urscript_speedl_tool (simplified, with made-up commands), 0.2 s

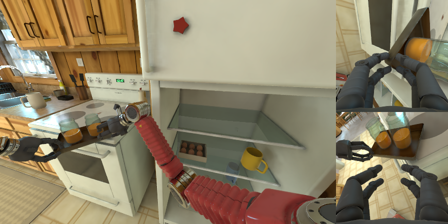R -297 322 450, -77 60 22, 51 36 78, 41, tips 18 -29 147, 18 29 146, -18 29 146, -18 -29 147. L -543 400 413, 16 74 65, 16 -67 72, 11, tips 17 13 147, 18 -14 146, -18 -8 145, -18 18 147. Camera 420, 0 42 91, 100 0 0

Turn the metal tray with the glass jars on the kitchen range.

right: speedl(in_tool([0.088, 0.032, 0.144, -0.11, -0.61, 0.66]), a=5)
right: rq_move(172)
right: set_thumb([0.000, 0.000, 0.000])
right: set_index([0.000, 0.000, 0.000])
right: set_middle([0.000, 0.000, 0.000])
right: set_ring([0.000, 0.000, 0.000])
left: speedl(in_tool([0.085, -0.021, -0.020, 0.00, -0.31, 0.33]), a=5)
left: rq_move(254)
left: set_thumb([0.000, 0.000, 0.000])
left: set_index([0.000, 0.000, 0.000])
left: set_middle([0.000, 0.000, 0.000])
left: set_ring([0.000, 0.000, 0.000])
